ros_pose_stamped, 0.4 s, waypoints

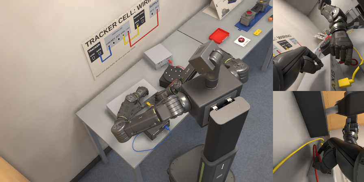R 402 137 36, 51 28 -81, -23 96 18, 3, tips 15 28 90, 15 48 92, 5 38 54, -8 36 48, -18 35 43. L 446 189 104, 22 -42 -88, -42 77 -47, 0, tips 8 -39 102, 17 -39 104, 5 -37 57, -9 -35 50, -18 -34 46. Base. Camera -614 643 1663, 57 -21 -79, -47 -88 -11
right_pose: {position: {x: 0.4018, y: 0.1368, z: 0.0361}, orientation: {x: -0.087, y: 0.948, z: 0.119, w: 0.283}}
right_gripper: {position: 0.0028}
right_thumb: {thumb_x: 0.0154, thumb_y: 0.0276, thumb_z: 0.0905}
right_index: {index_x: 0.0153, index_y: 0.0481, index_z: 0.0916}
right_middle: {middle_x: 0.0054, middle_y: 0.0379, middle_z: 0.0537}
right_ring: {ring_x: -0.0085, ring_y: 0.0359, ring_z: 0.0478}
right_little: {little_x: -0.0182, little_y: 0.0349, little_z: 0.0430}
left_pose: {position: {x: 0.4456, y: 0.1893, z: 0.1036}, orientation: {x: -0.239, y: 0.940, z: -0.236, w: 0.059}}
left_gripper: {position: 0.0000}
left_thumb: {thumb_x: 0.0082, thumb_y: -0.0393, thumb_z: 0.1022}
left_index: {index_x: 0.0174, index_y: -0.0385, index_z: 0.1038}
left_middle: {middle_x: 0.0054, middle_y: -0.0367, middle_z: 0.0570}
left_ring: {ring_x: -0.0085, ring_y: -0.0349, ring_z: 0.0503}
left_little: {little_x: -0.0178, little_y: -0.0338, little_z: 0.0457}
base: {forward: 0.0000, left: 0.0000, turn_left: 0.000}

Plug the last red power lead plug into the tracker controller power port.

right_pose: {position: {x: 0.4068, y: 0.1374, z: 0.0349}, orientation: {x: -0.091, y: 0.948, z: 0.120, w: 0.282}}
right_gripper: {position: 0.0000}
right_thumb: {thumb_x: 0.0144, thumb_y: 0.0326, thumb_z: 0.0895}
right_index: {index_x: 0.0159, index_y: 0.0438, index_z: 0.0894}
right_middle: {middle_x: 0.0054, middle_y: 0.0377, middle_z: 0.0531}
right_ring: {ring_x: -0.0090, ring_y: 0.0354, ring_z: 0.0472}
right_little: {little_x: -0.0177, little_y: 0.0341, little_z: 0.0435}
left_pose: {position: {x: 0.4456, y: 0.1894, z: 0.1036}, orientation: {x: -0.239, y: 0.940, z: -0.236, w: 0.059}}
left_thumb: {thumb_x: 0.0095, thumb_y: -0.0390, thumb_z: 0.1020}
left_index: {index_x: 0.0168, index_y: -0.0384, index_z: 0.1037}
left_middle: {middle_x: 0.0053, middle_y: -0.0367, middle_z: 0.0571}
left_ring: {ring_x: -0.0086, ring_y: -0.0352, ring_z: 0.0500}
left_little: {little_x: -0.0179, little_y: -0.0342, little_z: 0.0452}
base: {forward: 0.0001, left: 0.0000, turn_left: 0.000}
